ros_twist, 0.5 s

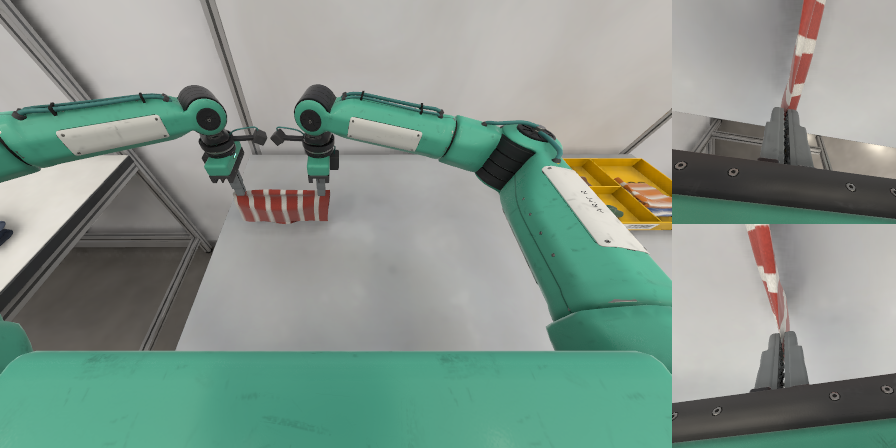R 568 40 945, 1 0 -100, 100 0 1, 3. L 568 255 945, 1 0 -100, -100 -1 -1, 2. Base. Head 0 52. Camera 131 1 1359, 61 0 -79, 0 -100 0

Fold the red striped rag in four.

right_twist: {linear: {x: -0.122, y: -0.002, z: 0.010}, angular: {x: 0.00, y: 0.00, z: 0.00}}
right_gripper: {position: 0.006}
left_twist: {linear: {x: -0.120, y: -0.001, z: 0.010}, angular: {x: 0.00, y: 0.00, z: 0.00}}
left_gripper: {position: 0.000}
cmd_vel: {linear: {x: 0.000, y: 0.000}, angular: {z: 0.000}}
head: {pan: 0.00, tilt: 0.00}
